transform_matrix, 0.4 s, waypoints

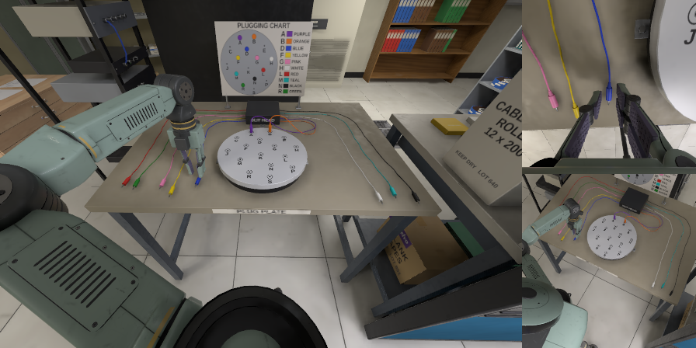R 712 146 869, -11 1 -99, -19 -98 1, 24. Base. Camera 237 -10 1302, 70 -9 -71, -12 -99 0
matrix: 0.976 -0.190 -0.108 0.712 -0.189 -0.982 0.013 0.146 -0.108 0.008 -0.994 0.869; gripper: 0.024
base: 0.000 0.000 0.000

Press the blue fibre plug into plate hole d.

matrix: 0.969 -0.222 -0.106 0.716 -0.221 -0.975 0.017 0.144 -0.107 0.007 -0.994 0.843
